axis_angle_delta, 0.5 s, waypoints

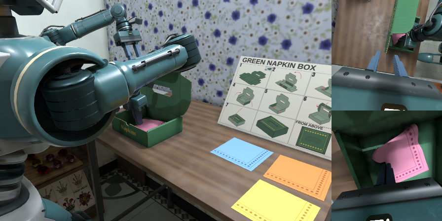R 429 60 30, 21 -1 -98, -1 -100 1, 2. L 526 181 252, 0 -44 -90, -100 2 -1, 37. Base. Camera -130 -625 421, 67 64 -37, 69 -73 -1

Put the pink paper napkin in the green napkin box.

right position: 0.0 -0.1 0.0; rotation: 0.89 -0.32 0.32 0.1; gripper: 3.0
left position: 0.0 0.0 0.0
